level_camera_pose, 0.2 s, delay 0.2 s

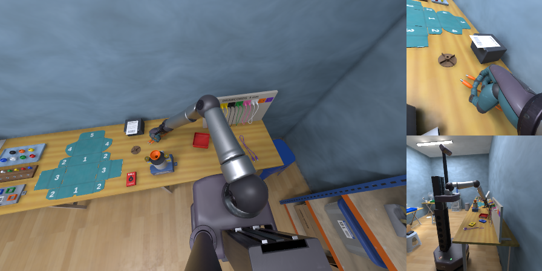R -348 865 472, -18 95 -27, -83 0 56, 0, tips 18 40 106, 19 51 107, 6 45 63, -10 43 56, -22 42 51. Base. Camera 901, 0 86 51, 100 0 0
R413716368482595473417500556000t500500500i500500500m500500500r500500500l500500500 B500500500

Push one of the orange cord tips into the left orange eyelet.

R410687369482595474432507573000t503520487i504482486m500500499r500501498l500500499
